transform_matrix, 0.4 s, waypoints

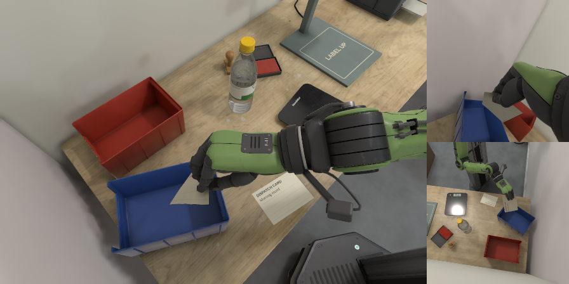R 582 -292 276, 51 0 -86, 81 -35 47, 0, tips 15 39 124, 21 48 125, 4 49 125, -12 47 121. Camera 590 -147 671, -8 -48 -87, -98 19 -1
matrix: 0.308 0.806 0.505 0.582 0.935 -0.355 -0.003 -0.292 0.177 0.473 -0.863 0.276; gripper: 0.000; thumb: 0.015 0.039 0.124; index: 0.021 0.048 0.125; middle: 0.004 0.049 0.125; ring: -0.012 0.047 0.121

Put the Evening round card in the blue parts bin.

matrix: 0.436 0.768 0.469 0.687 0.859 -0.510 0.038 -0.336 0.269 0.387 -0.882 0.255; thumb: 0.016 0.051 0.120; index: 0.020 0.047 0.123; middle: 0.005 0.045 0.123; ring: -0.013 0.047 0.121
